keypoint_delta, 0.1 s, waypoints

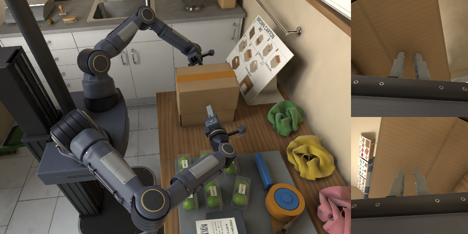R 113 667 695, -10 0 100, 42 91 4, 20. L 90 666 941, 9 0 -100, -42 -91 -4, 20. Base. Camera 1657, -3 71 71, 100 5 0

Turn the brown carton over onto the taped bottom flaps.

R499499525500502500500502500 L503500479500500501500500501 B500500500
